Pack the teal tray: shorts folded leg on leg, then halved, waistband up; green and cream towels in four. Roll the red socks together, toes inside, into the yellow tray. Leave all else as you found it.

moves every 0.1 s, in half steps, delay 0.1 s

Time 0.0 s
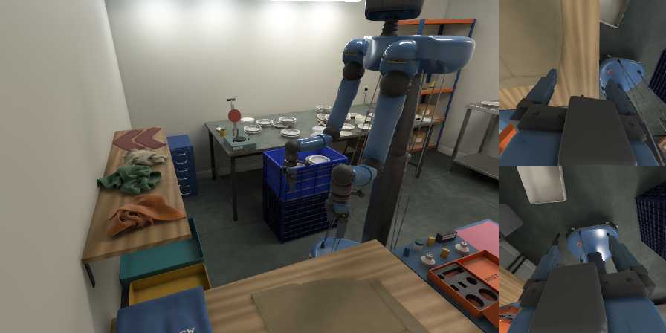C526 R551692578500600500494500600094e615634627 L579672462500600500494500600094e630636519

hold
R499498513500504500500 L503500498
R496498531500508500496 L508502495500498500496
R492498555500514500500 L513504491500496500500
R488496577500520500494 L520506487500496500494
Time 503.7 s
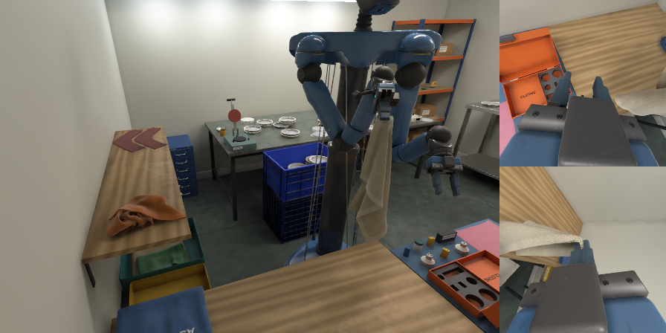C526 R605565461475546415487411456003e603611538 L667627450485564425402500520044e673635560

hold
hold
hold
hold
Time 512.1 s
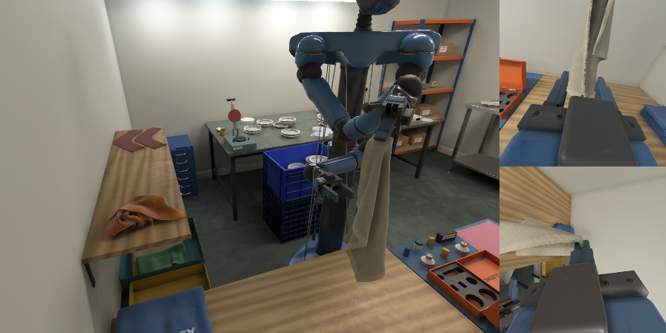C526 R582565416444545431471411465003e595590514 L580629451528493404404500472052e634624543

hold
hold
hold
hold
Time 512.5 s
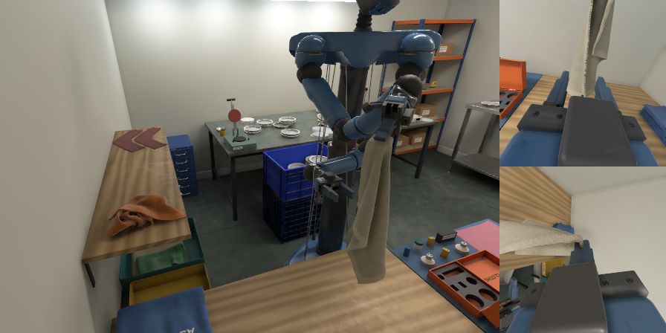C526 R582565416444545431471411465003e595590514 L580629451528493404404500472052e634624543

hold
hold
hold
hold
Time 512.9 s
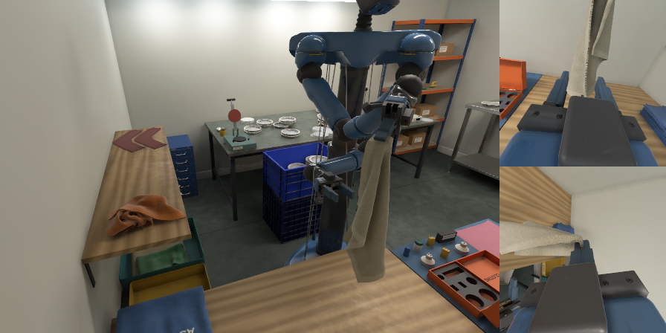C526 R582565416444545431471411465003e595590514 L580629451528493404404500472052e634624543

hold
hold
hold
hold
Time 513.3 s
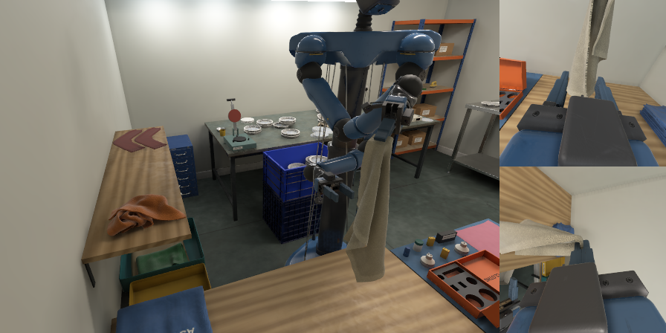C526 R582565416444545431471411465003e595590514 L580629451528493404404500472052e634624543

hold
hold
hold
hold
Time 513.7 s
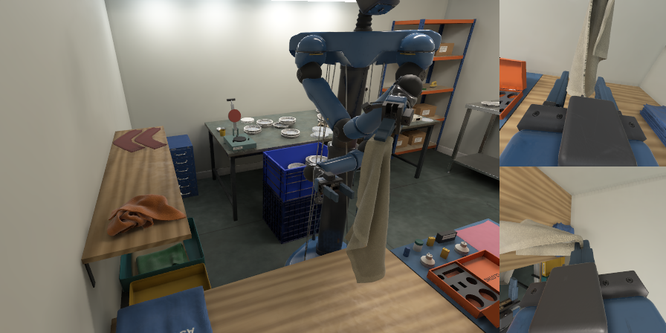C526 R582565416444545431471411465003e595590514 L580629451528493404404500472052e634624543

hold
hold
hold
hold
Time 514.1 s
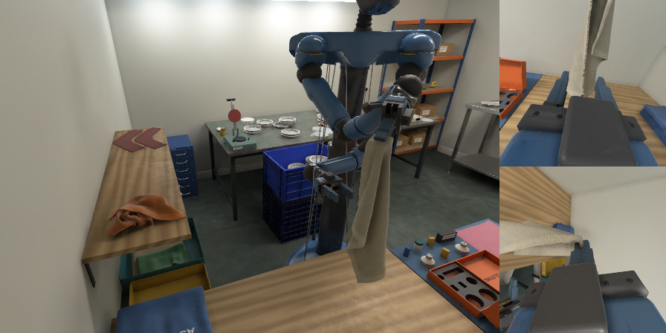C526 R582565416444545431471411465003e595590514 L580629451528493404404500472052e634624543

hold
hold
hold
hold
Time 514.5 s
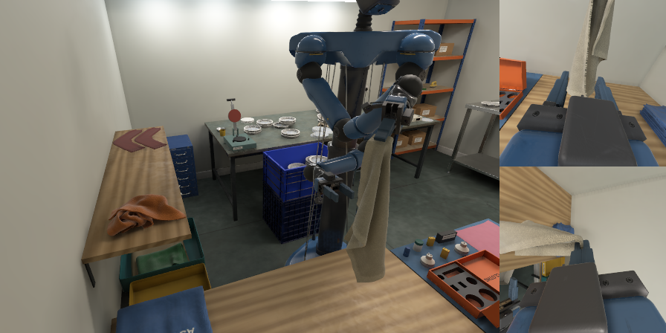C526 R582565416444545431471411465003e595590514 L580629451528493404404500472052e634624543

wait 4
L500500500
L500506493503500501500
L499512484504500502500
L499520472507498503500
L501526464509498503500
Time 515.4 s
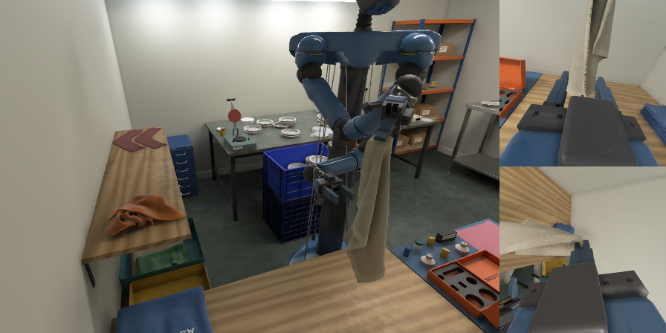C526 R582565416444545431471411465003e595590514 L580631449528494404404500471052e634624542

L503526460512500504500
L506522458512498504500
L512518459509498503500
L515514457508500502500
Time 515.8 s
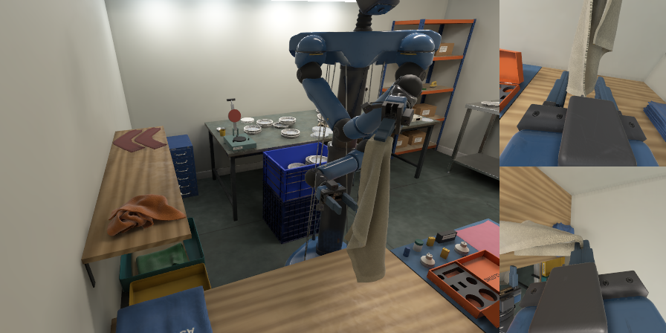C526 R582565416444545431471411465003e595590514 L581636441530503405405500470052e631621537

L516510459508502502500
L517506460507500503500
L514504467506500501500
L509502477
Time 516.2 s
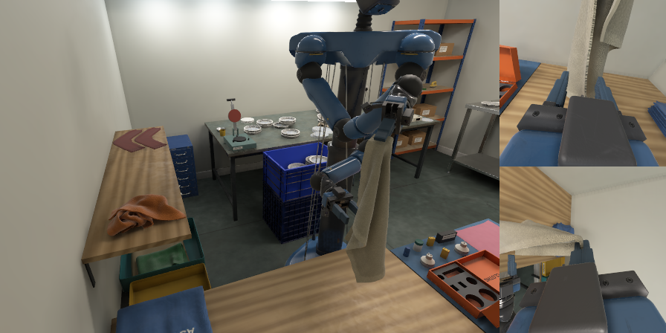C526 R582565416444545431471411465003e595590514 L584639431530508405405500470052e631619532

L505500490503500501500
L502500499
hold
hold
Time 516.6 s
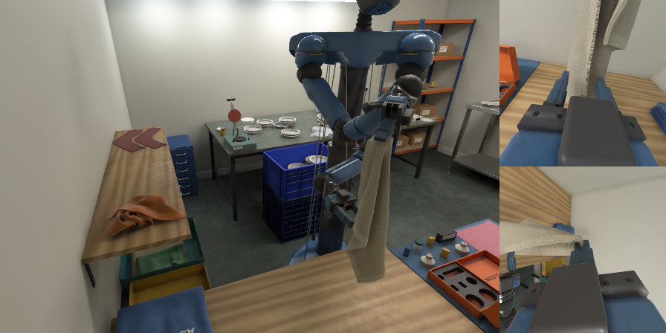C526 R582565416444545431471411465003e595590514 L586639428530511405405500470052e631619531

hold
hold
hold
hold
hold
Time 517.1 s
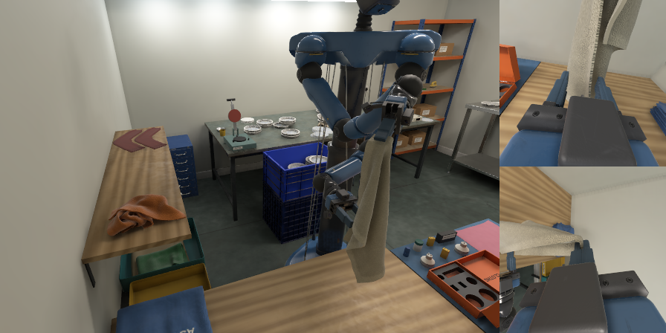C526 R582565416444545431471411465003e595590514 L586639428530511405405500470052e631619531

L500498500500500500484
hold
hold
hold
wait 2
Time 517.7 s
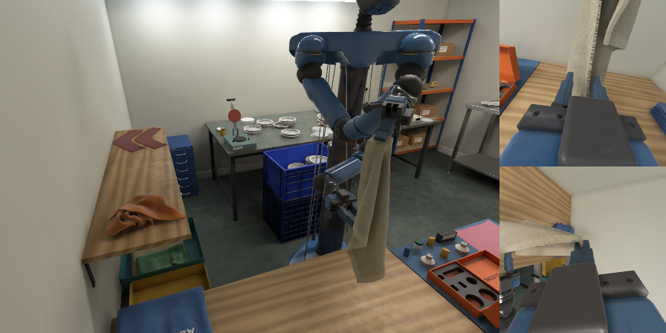C526 R582565416444545431471411465003e595590514 L586639428530511405405500470036e631619531

L501500502500500500488
hold
hold
hold
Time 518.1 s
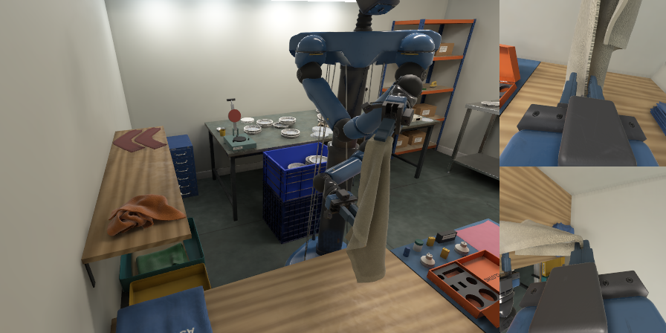C526 R582565416444545431471411465003e595590514 L586639428530511405405500470024e631619531

L500498500500500500489
hold
hold
hold
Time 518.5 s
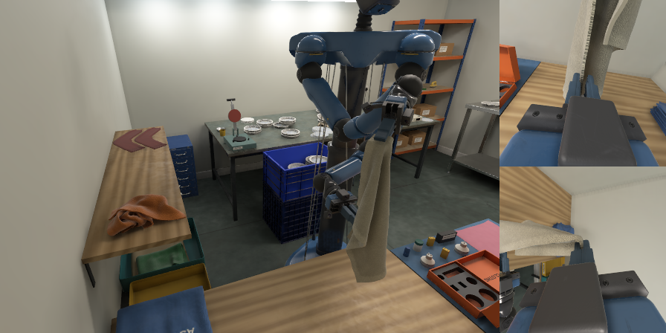C526 R582565416444545431471411465003e595590514 L586639428530511405405500470013e631619531

hold
hold
hold
hold
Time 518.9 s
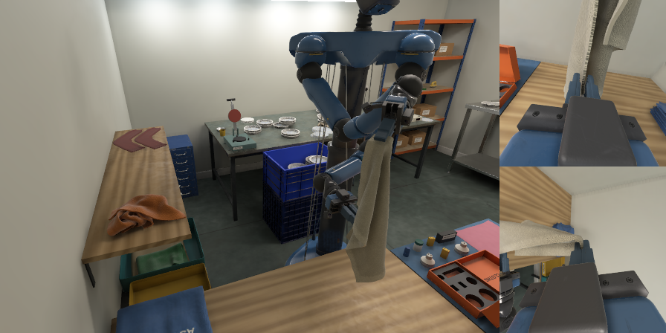C526 R582565416444545431471411465003e595590514 L586639428530511405405500470013e631619531

hold
hold
hold
hold
hold
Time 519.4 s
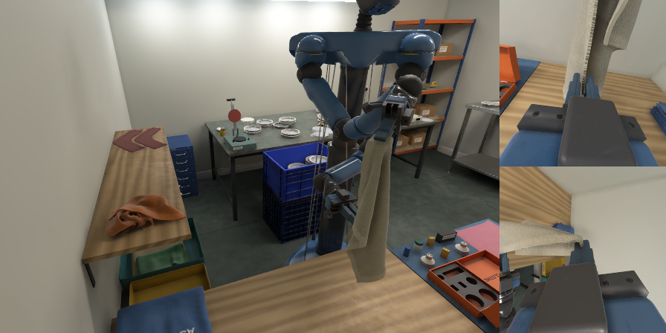C526 R582565416444545431471411465003e595590514 L586639428530511405405500470013e631619531

hold
L499506503501502502500
L499514503506504501500
L500522500508508502500
L500524500511510502500
L501528502511508502500
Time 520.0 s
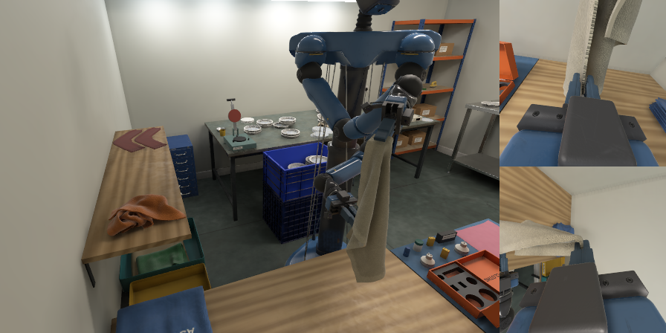C526 R582565416444545431471411465003e595590514 L586642428527515405404500473013e633620531

L499528503511508502500
L499528503511510502500
L499526503511510502500
L499522503511508502500
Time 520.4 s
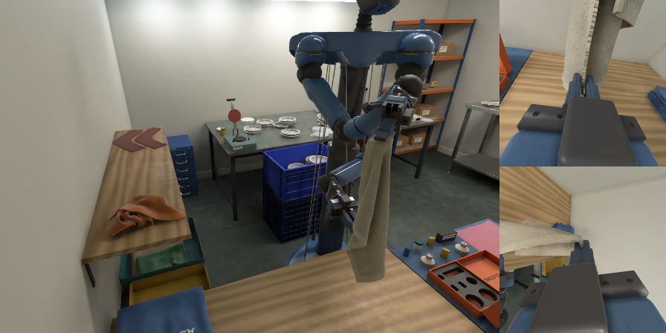C526 R582565416444545431471411465003e595590514 L586649428520523405402500480013e636622533

L498514501
L501508502503502501500
hold
hold
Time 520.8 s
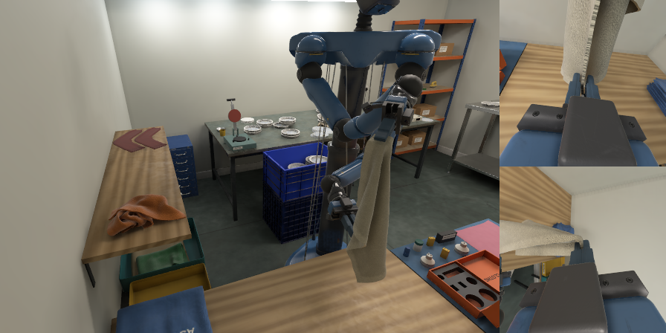C526 R582565416444545431471411465003e595590514 L586652429516529405401500484013e638623534

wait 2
L500504500503500501500
L499508498
L501512497504500500500
L502516496507500500500
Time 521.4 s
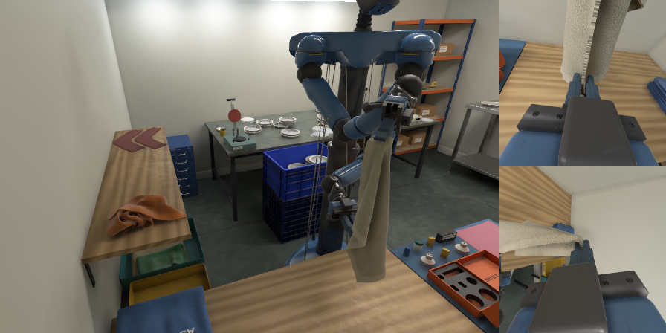C526 R582565416444545431471411465003e595590514 L585653429515530406401500484013e638623533

L501512497506500501500
L501508497504500502500
hold
L500502500
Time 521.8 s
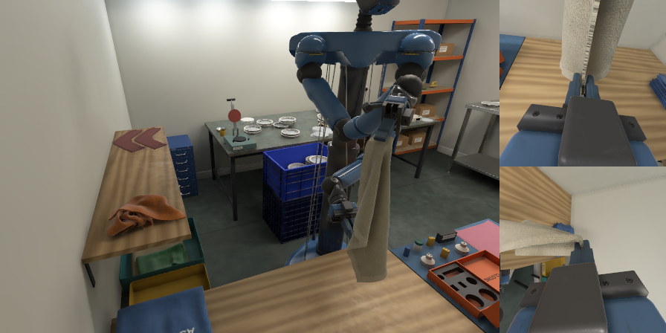C526 R582565416444545431471411465003e595590514 L586656428515534407401500484013e638623532

hold
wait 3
L500498500500500500494
L500498500500500500494
L501498502500498500494
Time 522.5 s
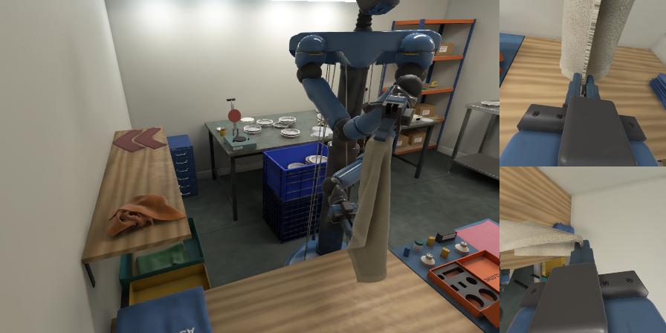C526 R582565416444545431471411465003e595590514 L586657428515534407401500484013e638622532

hold
hold
hold
hold
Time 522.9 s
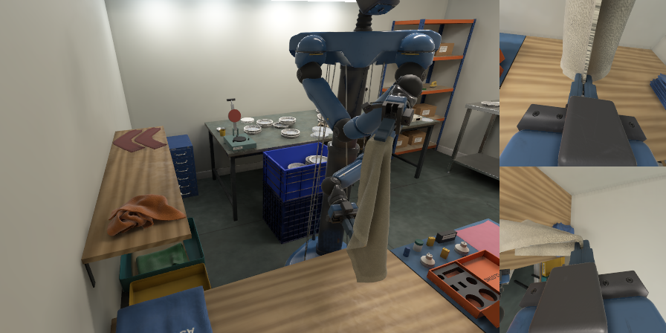C526 R582565416444545431471411465003e595590514 L586657428516534407401500483007e637622532

hold
hold
hold
hold
hold
L500500500
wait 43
R499502503 L504496502501506494500
R496504505502500499500 L507492503503512491500
R493508507503498498500 L510488505506516487500
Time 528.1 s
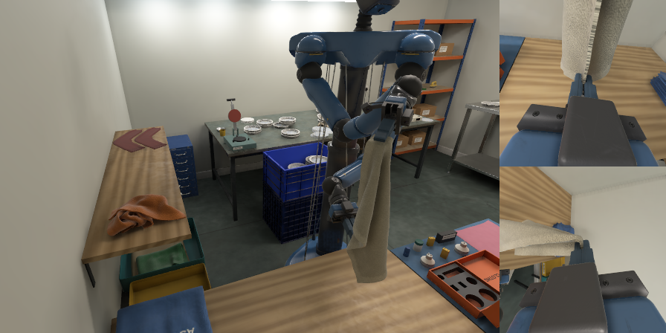C526 R582565416444545431471411465003e595590515 L586656428514535407401503486007e638623533

R489510509502498496500 L514484507507520481500
R489512512502498496500 L515482509506522480500
R489512512503496498500 L516482506506522480500
R487514513503496498500 L516484506506522480500
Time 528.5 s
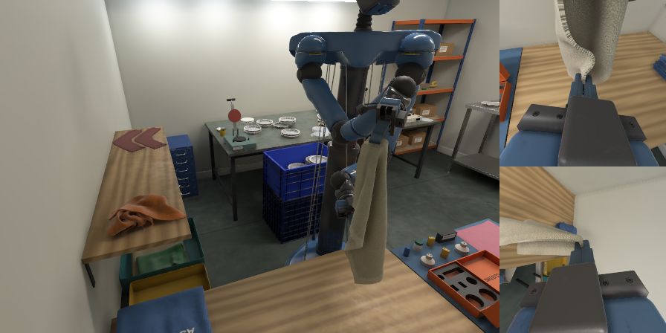C526 R580568418446548431470412462003e593593515 L589653429505538408401516502007e645627537

R488516515503498498500 L517484508506522480500
R488516515503498498500 L519484507508522478500
R487516518503496498500 L519484507508522478500
R487516518503496498500 L520484509506520480500
